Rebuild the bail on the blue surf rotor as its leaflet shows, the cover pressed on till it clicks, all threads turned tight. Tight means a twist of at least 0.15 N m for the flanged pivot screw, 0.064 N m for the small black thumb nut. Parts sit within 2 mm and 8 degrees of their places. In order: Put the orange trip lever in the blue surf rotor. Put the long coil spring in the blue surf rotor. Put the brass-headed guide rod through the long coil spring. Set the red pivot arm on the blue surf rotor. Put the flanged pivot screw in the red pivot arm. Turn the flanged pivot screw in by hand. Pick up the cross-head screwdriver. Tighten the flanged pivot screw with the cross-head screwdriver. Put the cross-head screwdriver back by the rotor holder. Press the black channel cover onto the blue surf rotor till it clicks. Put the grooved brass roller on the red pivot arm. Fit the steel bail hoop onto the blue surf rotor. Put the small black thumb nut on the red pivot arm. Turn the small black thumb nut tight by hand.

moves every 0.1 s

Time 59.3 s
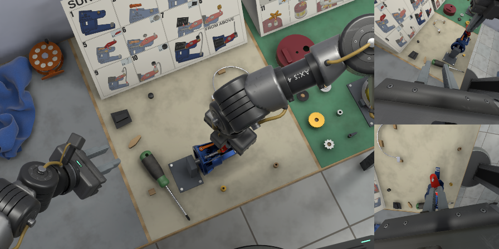C572 R518809340500600501562501421007e572716356 L455793328552571547567501425030e398724238

R499501499500559501510
R499501499500540501509
hold
hold
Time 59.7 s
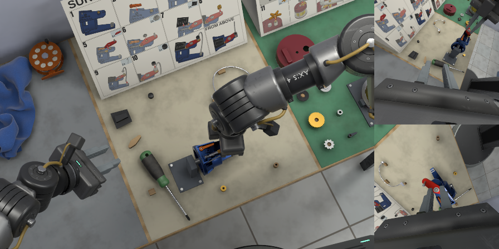C572 R518809340500600501510501401016e572717356 L455794328552571547567500425030e398724238

R500499500499496500500
R500499500499476500500e499492497
R500499500500454500500
R501498500501440500500
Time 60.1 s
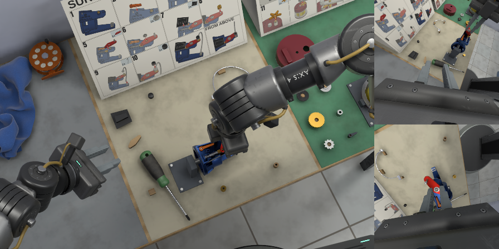C572 R518809340500600500539500408016e572715355 L455793328552571547567500425030e398724238

R501498500500437499500
R500499500500437499500e497486494
R500500500500436500500
R500499500500436500500
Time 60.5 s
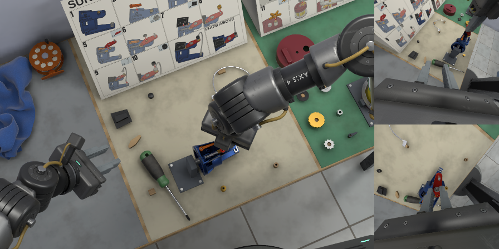C572 R518808340500600500595500470016e571710353 L455793328552571547567500425030e398724238

R501500500500437500500e497487493
R500500500500437500500
R500500500500436500500
R500499500500437500500
